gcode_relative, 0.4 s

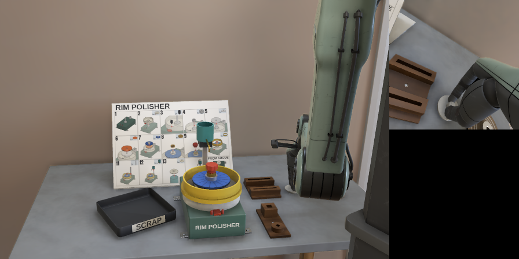R 485 -352 28, 0 0 -100, 78 -63 0, 1, tips 18 38 148, 22 65 150, 8 52 82, -14 48 73. Base. Camera -381 572 643, 80 -50 -34, -53 -85 1

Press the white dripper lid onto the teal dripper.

G91 G1 X0.7 Y1.1 Z31.4 A0.1 B0.0 C1.5 S0.0
M100 (thumb) 1.2 -2.5 1.4
M100 (index) -0.2 1.0 0.4
M100 (middle) 0.0 1.2 -5.1
M100 (ring) 0.0 1.9 -4.5
